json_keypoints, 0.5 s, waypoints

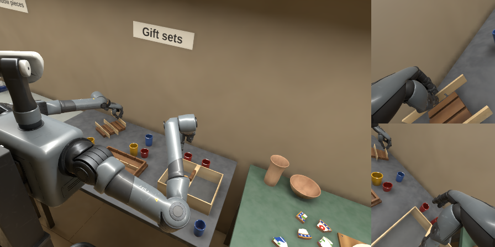R 501 -359 1090, -1 0 -100, 98 20 -1, 96, tips 17 -13 122, 29 106 123, 6 107 125, -13 41 67. L 758 245 917, 13 -3 -99, -91 39 -13, 0, tips 16 -39 123, 24 -53 124, 6 -53 124, -13 -40 59. Base. Camera -286 -624 1737, 80 27 -53, 39 -91 12
{"right": {"points": [502.0, -359.1, 1209.8, 443.8, -370.6, 1090.5, 557.3, -347.1, 1089.2], "thumb": [16.9, -13.0, 121.8], "index": [29.1, 106.0, 123.5], "middle": [5.6, 107.0, 124.6], "ring": [-13.1, 40.6, 66.6]}, "left": {"points": [742.5, 249.2, 1035.7, 748.4, 248.8, 915.4, 766.7, 241.1, 918.0], "thumb": [16.2, -38.8, 122.6], "index": [24.0, -52.9, 124.5], "middle": [5.6, -52.9, 123.6], "ring": [-13.3, -40.3, 59.4]}, "base": [0.0, 0.0, 0.000]}

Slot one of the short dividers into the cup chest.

{"right": {"points": [501.5, -359.0, 1210.3, 443.4, -370.6, 1090.9, 557.0, -347.1, 1089.7], "thumb": [16.8, -12.7, 121.9], "index": [29.1, 105.9, 123.5], "ring": [-13.3, 40.5, 67.4]}, "left": {"points": [649.9, 172.8, 1061.9, 654.6, 169.6, 941.6, 669.4, 156.4, 944.2], "thumb": [21.5, -71.3, 105.8], "index": [22.0, -34.0, 115.4], "middle": [5.6, -37.2, 114.5], "ring": [-13.3, -41.3, 57.4]}}
